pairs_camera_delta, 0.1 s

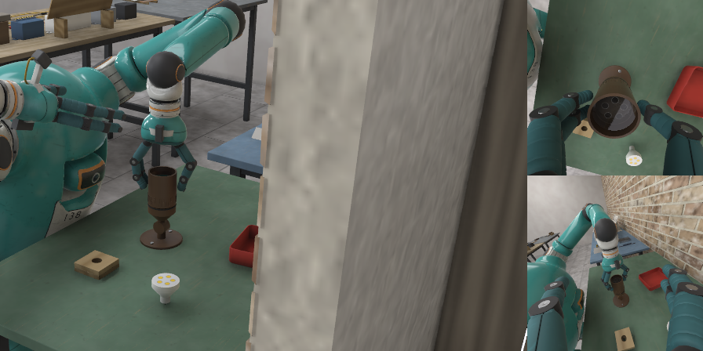R -300 -119 1190, 55 -3 83, 77 41 -50, 126, tips 0 -75 146, 12 74 147, -12 74 147. L -206 13 1439, -8 92 39, 99 12 -10, 60, tips 0 39 145, 12 -39 147, -12 -38 147. Camera 1563, 7 -92 -38

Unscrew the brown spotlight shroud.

L: position x=-1 y=+0 z=+0 rotation rx=-2.0 ry=+25.9 rz=+10.8 grip=+1 thumb thumb_x=+0 thumb_y=+1 thumb_z=+0 index index_x=+0 index_y=+0 index_z=+0 middle middle_x=+0 middle_y=+0 middle_z=+0
